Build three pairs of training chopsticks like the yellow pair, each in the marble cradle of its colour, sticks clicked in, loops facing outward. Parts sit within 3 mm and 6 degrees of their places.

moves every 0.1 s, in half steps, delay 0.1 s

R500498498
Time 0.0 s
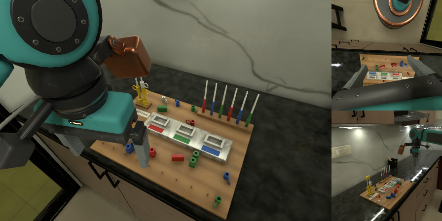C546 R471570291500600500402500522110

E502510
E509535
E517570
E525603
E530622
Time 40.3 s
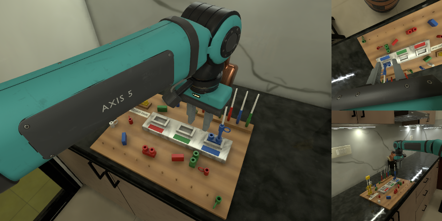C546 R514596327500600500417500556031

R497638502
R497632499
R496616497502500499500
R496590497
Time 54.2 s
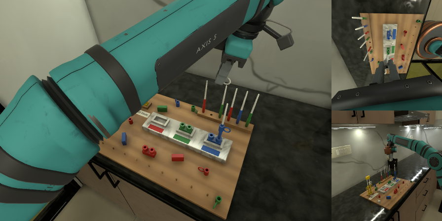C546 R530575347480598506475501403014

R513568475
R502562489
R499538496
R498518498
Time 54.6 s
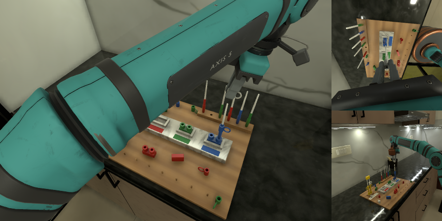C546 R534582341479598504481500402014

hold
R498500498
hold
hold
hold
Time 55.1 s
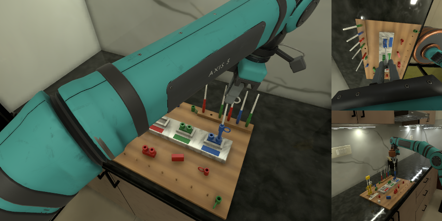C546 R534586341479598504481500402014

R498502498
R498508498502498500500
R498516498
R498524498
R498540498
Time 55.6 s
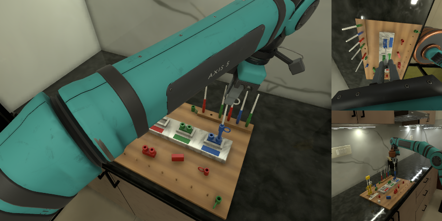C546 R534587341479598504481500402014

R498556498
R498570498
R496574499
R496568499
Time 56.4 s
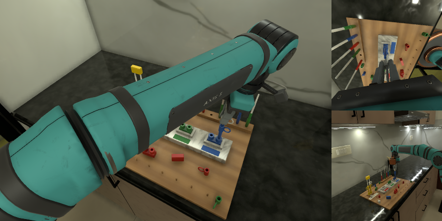C546 R534607341479598504481500402014

hold
hold
R498498498500500500510
hold
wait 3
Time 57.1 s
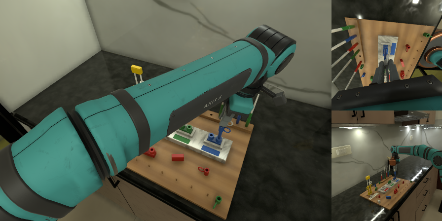C546 R534609341479598504481500402014

hold
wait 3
R498488498
R498478498
R498448498
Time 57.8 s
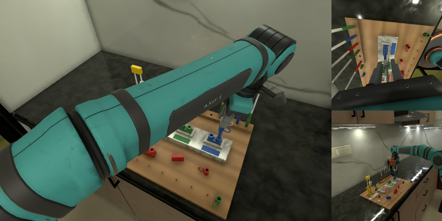C546 R534609341479598504481500402024

R498418498
R498382498
R500360500500500498500
R508352509499498496500
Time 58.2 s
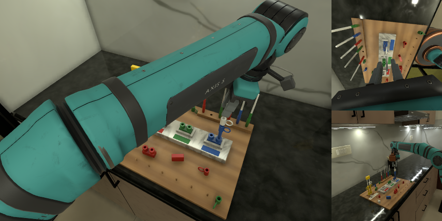C546 R534594341479598504481501402024

R521364523499494494492
R548422552500488488500
R575486578498482480500
R592544595498478476500
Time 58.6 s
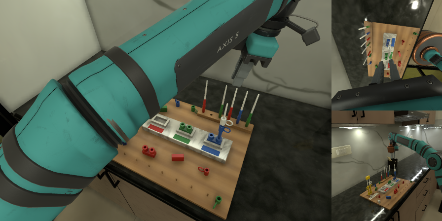C546 R539574346484599504486501401016

R591570593497478474500
R573584573498482480500
R549588551499488484500
R525578527
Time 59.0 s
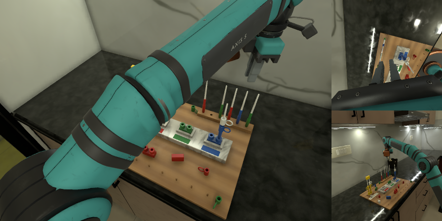C546 R554586361497600500498500400016

R510562512500496494500
R502536502
R500520500
hold
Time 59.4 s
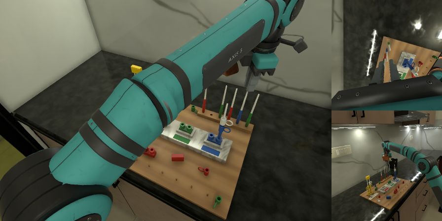C546 R556597364500600500500500400016

hold
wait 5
R496494498
hold
hold
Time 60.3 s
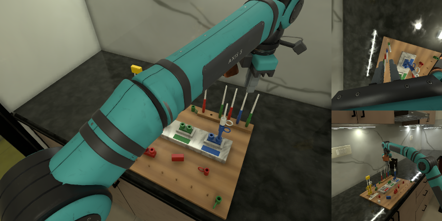C546 R557598364500600500500500400016

R498498498
R498498498
hold
R498506496
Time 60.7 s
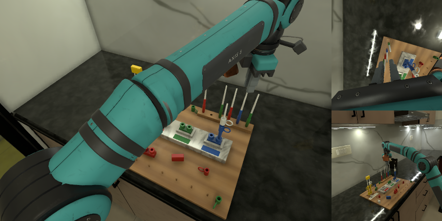C546 R556598364500600500500500400016

R496516496
R496534496
R496544498
R498546498
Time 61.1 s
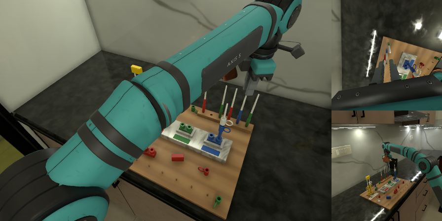C546 R556602363500600500500500400016

R498540498
R498528498
R498518498
hold
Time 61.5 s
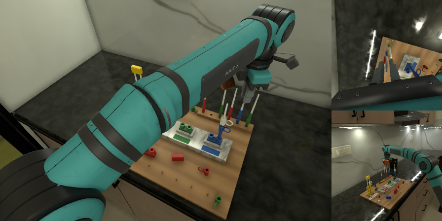C546 R556609363500600500500500400016

hold
hold
R496496500500500500484
hold
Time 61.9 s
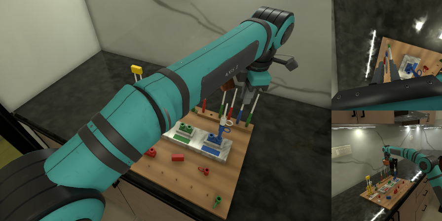C546 R556610363500600500500500400014

hold
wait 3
R498490498
R498478498
R498450496
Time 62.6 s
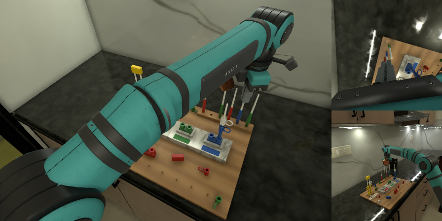C546 R556610363500600500500500400003

R494424490
R478402468
R456398448
R418412450
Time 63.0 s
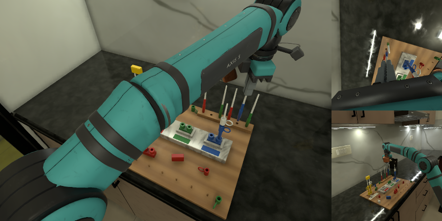C546 R556599362500600500500500400003

R388434466
R374456470
R384468458
R416494440
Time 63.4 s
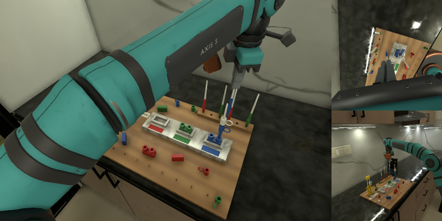C546 R539587355500600500500500400003

R452524434
R480546450
R492548472
R496532490
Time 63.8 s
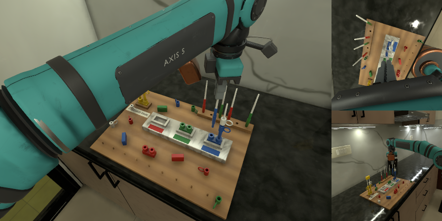C546 R529589345500600500500500400003

R496518496
hold
hold
hold
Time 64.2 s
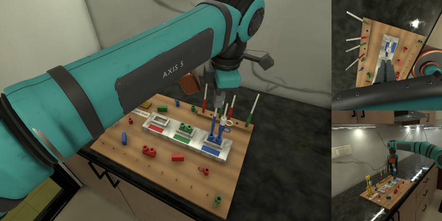C546 R528594344500600500500500400004

hold
R498500498
R498504498
R498510498
R498514498
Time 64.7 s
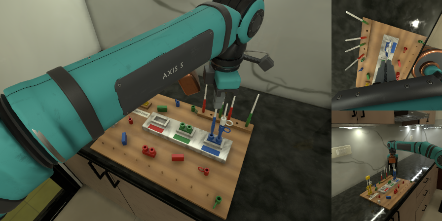C546 R528595344500600500500500400004

R496518498
R496522498
R496524498
R498528500
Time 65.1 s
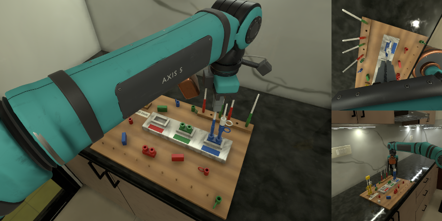C546 R528597344500600500500500400004

R498524500
R498524500
R498516500
R498504498
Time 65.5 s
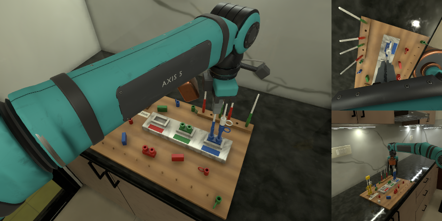C546 R528600344501600500500500400004

R498500498
R498496498
hold
hold
R496496498500500500510
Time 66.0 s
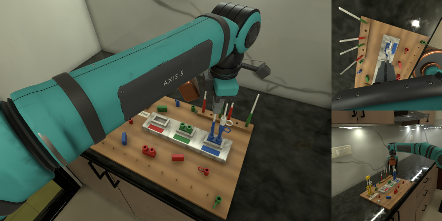C546 R528600344500600500500500400004

hold
hold
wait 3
R498490498
R498478498
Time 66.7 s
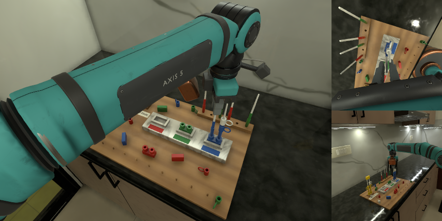C546 R528600344500600500500500400014

R498448498
R498416500
R498382502
R494370508498506498500
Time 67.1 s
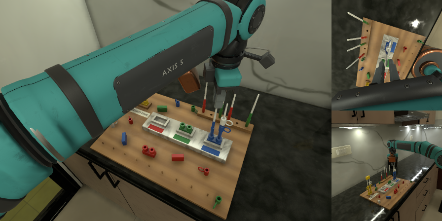C546 R528590344500600500500500400014

R480410532492524496500
R464470562486544492513
R453536584482560489500
R450570592480564486500
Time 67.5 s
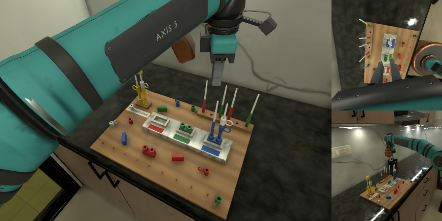C546 R525577350502600495484495401027

R449588588483564485500
R450590587484564482500
R449594589483562481500
R449592590484562479500
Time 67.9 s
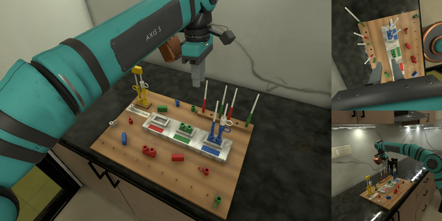C546 R517592366507598482447488416027

R451592590484562477500
R452590588486562475500
R452592584487558473500
R455596579490554474500
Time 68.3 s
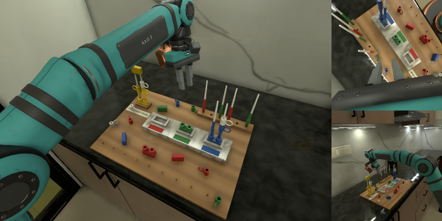C546 R509609382511594469419491442027

R464600563491542477500
R474598545495530484500
R486584522498516490500
R490564509500508496500
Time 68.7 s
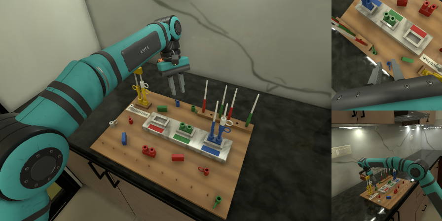C546 R504624392514591461407499462027

R495536502
R496518500
hold
hold
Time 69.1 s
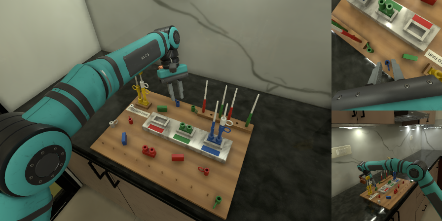C546 R502633393515591460406500466027

R499498497
hold
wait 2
R499504497
R499514497
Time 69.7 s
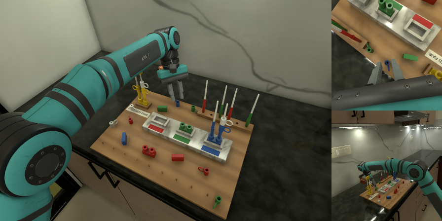C546 R502634393515591460406500466027

R499528497
R499534497
R498530499
R498522499
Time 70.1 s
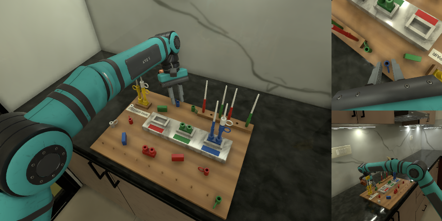C546 R503639393515591460406500466027

hold
hold
hold
R499498497500500500473
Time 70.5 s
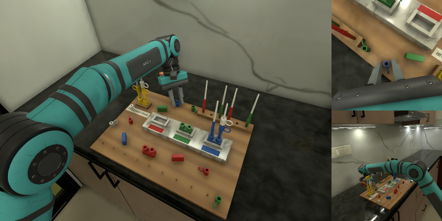C546 R503641393515591460406500466027

hold
hold
R498496499
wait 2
R499490497
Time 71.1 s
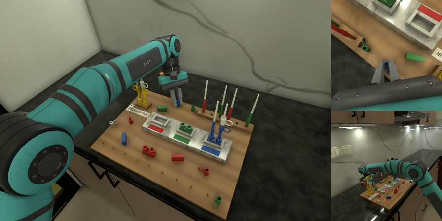C546 R503641393515591460406500466014

R500480494500498500500
R505452485502494501500
R510424472502490501500
R522398453504480501500
